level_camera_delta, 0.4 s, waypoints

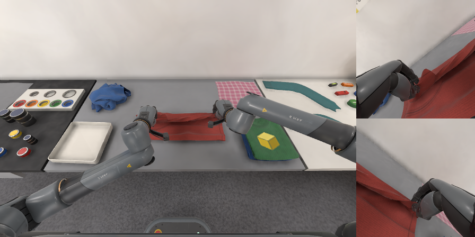R 185 517 459, -1 94 33, -1 -33 94, 0, tips 17 46 120, 25 59 124, 6 58 124, -13 54 121. L -110 498 408, 0 92 39, 0 39 -92, 0, tips 16 -44 121, 25 -58 125, 6 -58 125, -13 -52 121. Base. Head 0 50. Camera 1332, 0 77 64, 100 0 0

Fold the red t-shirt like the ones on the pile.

R500504497500500500500t505524487i498481492m500490496r500500500 L500511493500500500500t505473486i498520492m500511495r500499500 B500500499
